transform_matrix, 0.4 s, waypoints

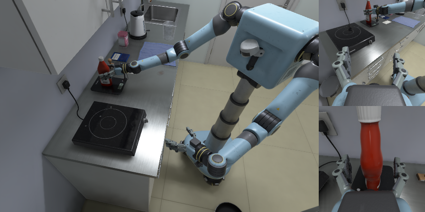R 684 -635 133, 80 -57 -20, -58 -82 0, 104. L 599 53 196, 4 -95 -32, -100 -4 -1, 104. Camera 948 358 916, -40 -52 -76, -82 57 5
right matrix: 0.167 -0.578 0.799 0.684 -0.117 -0.816 -0.566 -0.635 0.979 0.001 -0.204 0.133; gripper: 0.104
left matrix: 0.006 -0.999 0.043 0.599 -0.316 -0.043 -0.948 0.053 0.949 -0.008 -0.316 0.196; gripper: 0.104

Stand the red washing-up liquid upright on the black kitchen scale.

right matrix: 0.166 -0.572 0.803 0.674 -0.113 -0.820 -0.561 -0.629 0.980 0.002 -0.201 0.138
left matrix: 0.004 -0.999 0.051 0.599 -0.315 -0.050 -0.948 0.053 0.949 -0.012 -0.315 0.196
